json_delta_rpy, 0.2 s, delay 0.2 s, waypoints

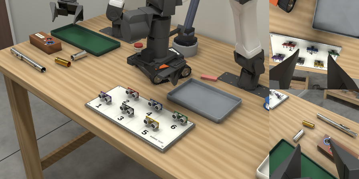R 301 -362 118, 63 43 -65, 65 -75 14, 75. L 359 169 110, 1 -1 -100, -1 100 -1, 75. Camera 1038 653 603, -63 -55 -54, -67 74 2

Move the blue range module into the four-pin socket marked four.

{"done": true}
